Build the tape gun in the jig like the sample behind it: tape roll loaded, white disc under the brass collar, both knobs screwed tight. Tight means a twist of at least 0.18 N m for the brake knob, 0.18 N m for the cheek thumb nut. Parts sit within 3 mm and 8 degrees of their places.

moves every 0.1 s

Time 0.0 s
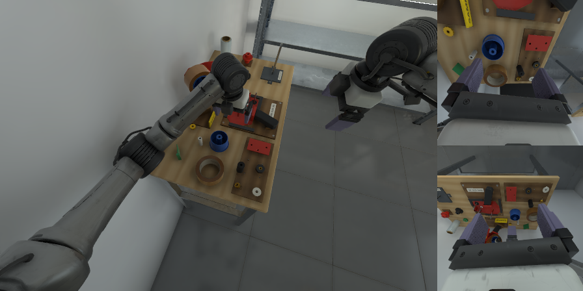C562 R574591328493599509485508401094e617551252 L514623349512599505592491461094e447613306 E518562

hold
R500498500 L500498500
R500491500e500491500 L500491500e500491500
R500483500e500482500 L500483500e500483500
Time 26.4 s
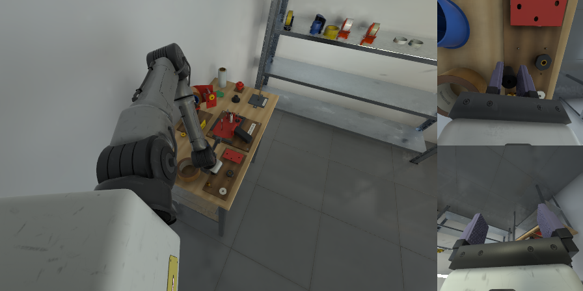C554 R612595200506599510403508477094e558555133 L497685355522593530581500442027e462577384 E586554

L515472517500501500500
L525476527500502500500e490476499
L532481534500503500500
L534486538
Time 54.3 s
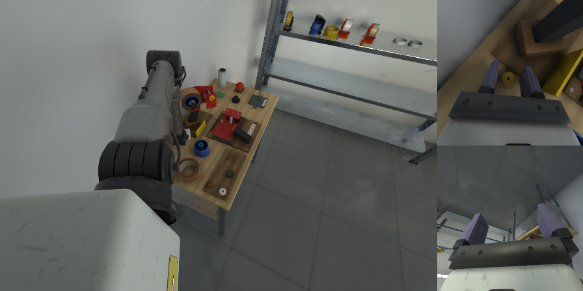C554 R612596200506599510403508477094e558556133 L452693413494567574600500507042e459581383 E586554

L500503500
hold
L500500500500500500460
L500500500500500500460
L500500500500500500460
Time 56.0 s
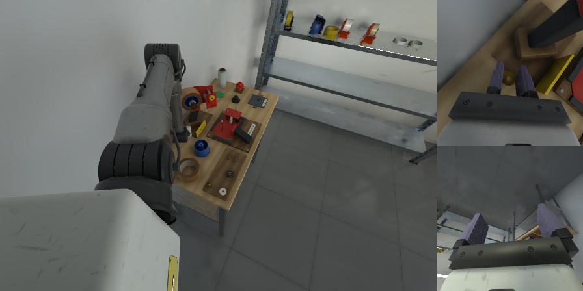C554 R612596201506599510403508477094e558556133 L453686413490567574599500513026e460575384 E586554

L521470502500488500500
L527475501500487500500
L531480501500488500500
L534483502500488500500
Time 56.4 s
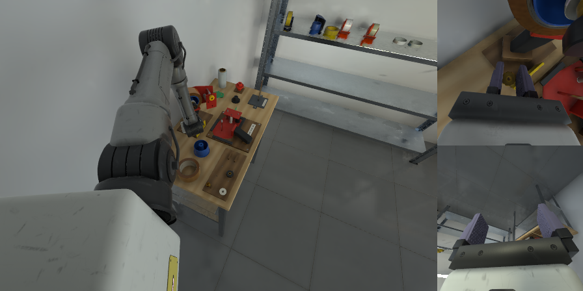C554 R613595199506599510403508475094e560555130 L462675408475567570594500533026e458564379 E586554

L536484502500488500500
L539485504500487499500
L541486507500487500500
L543487512500485500500
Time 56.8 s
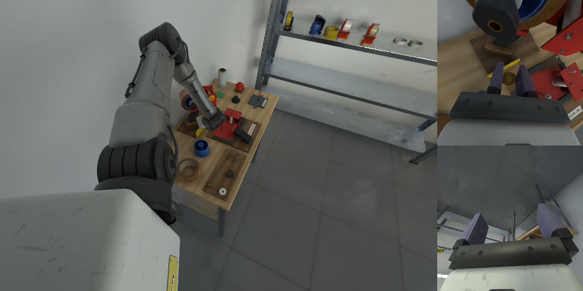C554 R613595199506599510403508475094e560555130 L479669411462567564586500551026e459564379 E586554

L543488517500483500500
L539491522500483500500
L534494525500484500500
L527498526501486500500
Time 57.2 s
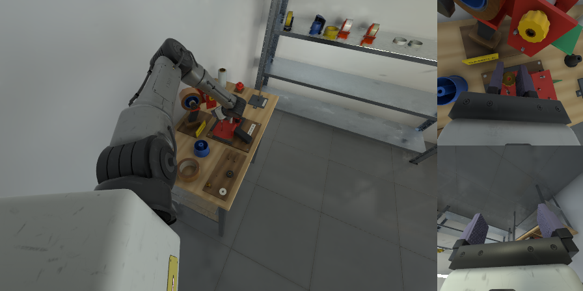C554 R613595199506599510403508475094e560555130 L495665421447567552571501571026e463575379 E586554

L522500526501488500500
L518500525501489500500
L517501523501490500500
L515502521501491500500
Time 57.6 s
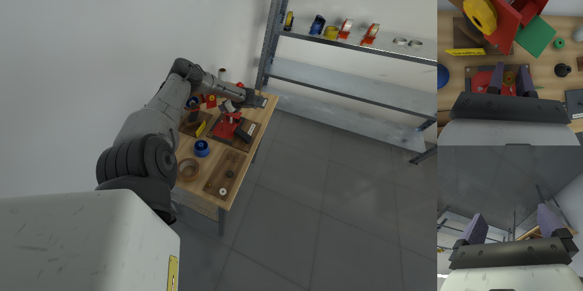C554 R613595199506599510403508475094e560555130 L503665431439567543558501582026e470589377 E586554

L513503519501492500500
L511503517501494500500
L510505515501495500500
L506508509501497500500
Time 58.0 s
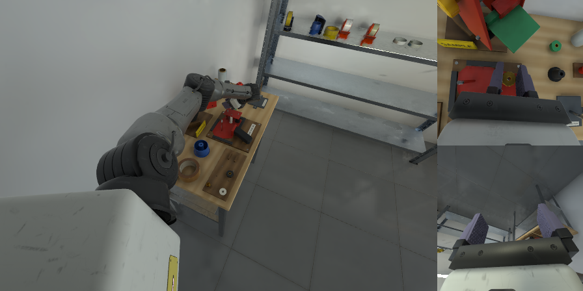C554 R613595199506599510403508475094e560555130 L508667438436568536549501587026e480599374 E586554

L502511503
L499510501
L499509501
L500507501
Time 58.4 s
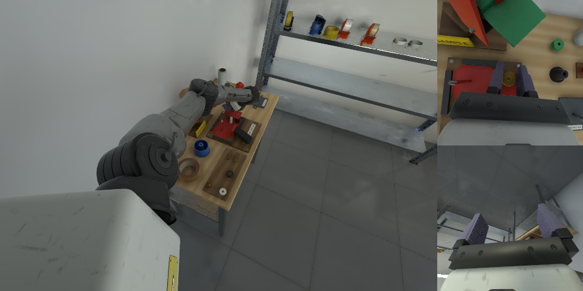C554 R612596201506599510403508477094e558556133 L511672442436567538551500586026e486603376 E586554

L501506500
L500504500
hold
hold
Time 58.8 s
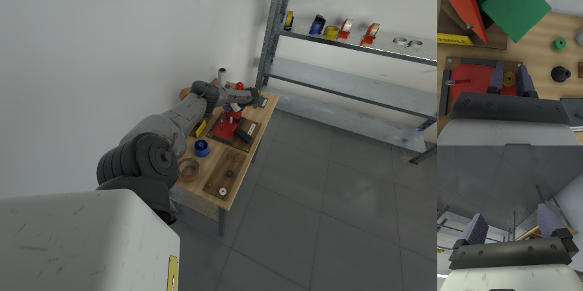C554 R612596200506599510403508477094e558556133 L511674442436567538551500586026e487605376 E586554

hold
hold
hold
L500502500
L500504500
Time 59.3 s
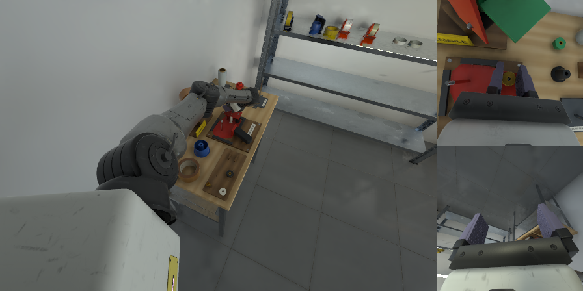C554 R612596200506599510403508477094e558556133 L511674442436567538551500586026e487605375 E586554

L500504499
L501503500500503500500
L501501503500516500500
L502500504500531500500
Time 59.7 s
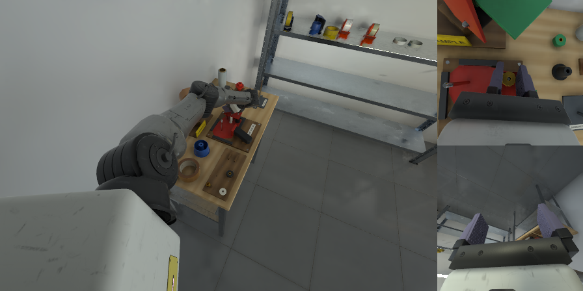C554 R612596200506599510403508477094e558556133 L511675442440567544559500581026e484604376 E586554

L503500505501543500500
L505500504501550500500
L506500504500553500500
L507500503500554500510
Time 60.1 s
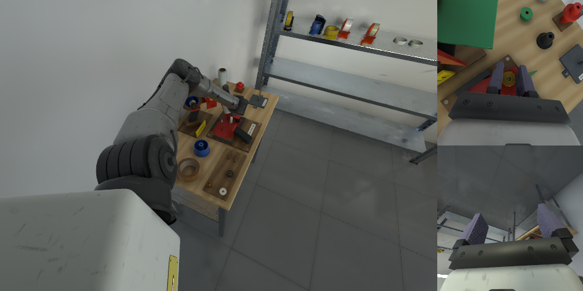C554 R612596200506599510403508477094e558556133 L513675443482567572597500525026e469588383 E586554

L505500500500542500500
L503500499499522501500
L500500500500496500500
L497501500500470500500
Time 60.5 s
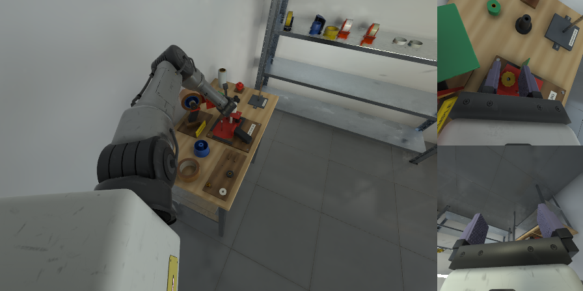C554 R613595199506599510403508475094e560555130 L511674440506567574600499493036e463580379 E586554

L495502499500455500500
L495501498500451500500
L495500497500451500500e530537490
L495500496500451500464e539537487
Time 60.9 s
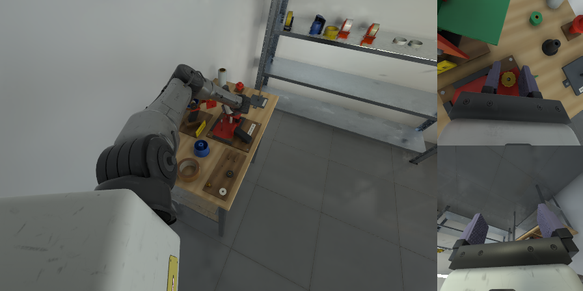C554 R612596200506599510403508477094e558556133 L512676443459567562583499556036e474596381 E586554

L498499496500463501500
L499500497499480501500
L499500501500505500500
L502500504501530500500
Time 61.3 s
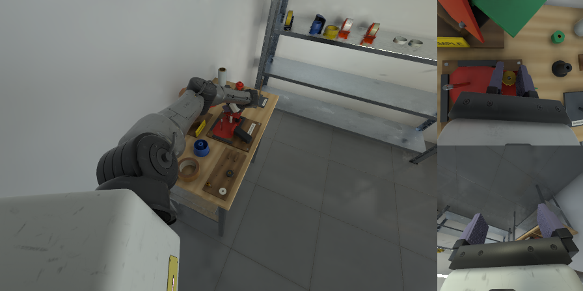C554 R614594199506599510403508475094e560554130 L508673438441567545561500580026e480601373 E586554

L503500505501546500500
L504500505500552500500
L506500504500553500500
L506500503501553500500
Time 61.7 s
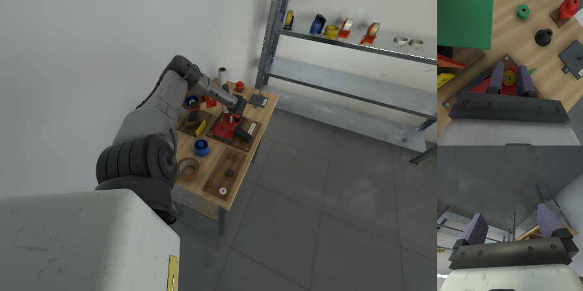C554 R612595200506599510403508477094e558555133 L513674443486567573598500520026e468586383 E586554

L505500501500543500510
L503501500499525501500
L500500500500499501500
L497500501501472500500
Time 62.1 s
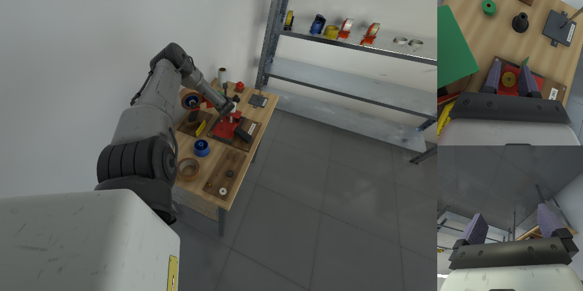C554 R613594199506599510403508475094e560554130 L511673440511567574599500486036e463578379 E586554

L496501499500455500500
L495501497499449500500
L494500497499447500500
L495500497500448500500
